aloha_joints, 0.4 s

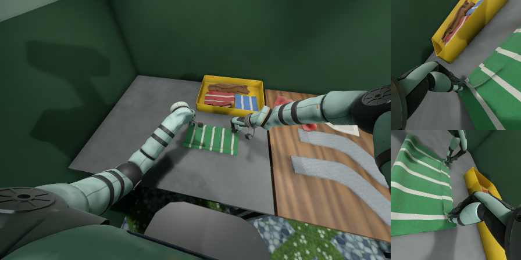R joints 97 28 -131 73 1 5 112, 559 -54 801, -1 0 -100, 60 80 -1, 0, tips 13 34 105, 18 41 105, 3 42 106. L joints 30 13 -16 88 29 -87 52, 560 164 800, 0 0 -100, -100 -3 0, 0, tips 13 -37 105, 17 -44 106, 3 -38 105. Torso joints 265. Base. Head 14 49. Camera 122 20 1382, 56 16 -81, 25 -97 -3
[0.529, 0.223, -0.277, 1.534, 0.502, -1.518, 0.905, 0.00, 0.013, -0.037, 0.105, 0.017, -0.044, 0.106, 0.003, -0.038, 0.105, 1.686, 0.485, -2.280, 1.267, 0.012, 0.079, 1.963, 0.00, 0.013, 0.034, 0.105, 0.018, 0.041, 0.105, 0.003, 0.042, 0.106, 0.265, 0.000, 0.000, 0.000, 0.250, 0.848]

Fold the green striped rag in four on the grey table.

[0.529, 0.223, -0.277, 1.534, 0.502, -1.518, 0.905, 0.00, 0.014, -0.057, 0.097, 0.016, -0.028, 0.099, 0.004, -0.033, 0.102, 1.719, 0.500, -2.297, 1.303, 0.034, 0.062, 1.986, 0.01, 0.014, 0.051, 0.099, 0.016, 0.031, 0.101, 0.004, 0.036, 0.103, 0.265, 0.000, 0.000, 0.000, 0.248, 0.848]
